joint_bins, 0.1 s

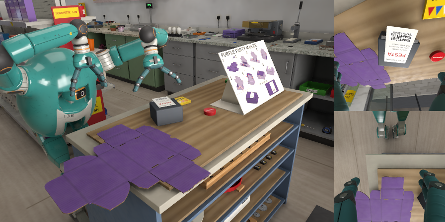R joints 143 54 -68 114 121 -98 6, 370 -35 189, 0 0 -100, 0 100 0, 126, tips 0 -75 146, 12 74 147, -12 74 147. L joints 128 81 -70 110 97 -83 -54, 553 189 158, 34 -15 -93, 41 91 0, 126, tips 0 102 125, 12 -102 129, -12 -102 129. Torso joints 316. Base. Camera 1305 -542 513, -64 66 -41, 73 68 -5

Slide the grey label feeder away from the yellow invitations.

128 128 128 128 128 128 128 255 128 128 128 128 128 128 128 128 128 128 128 128 128 128 128 128 255 128 128 128 128 128 128 128 128 128 128 130 137 126
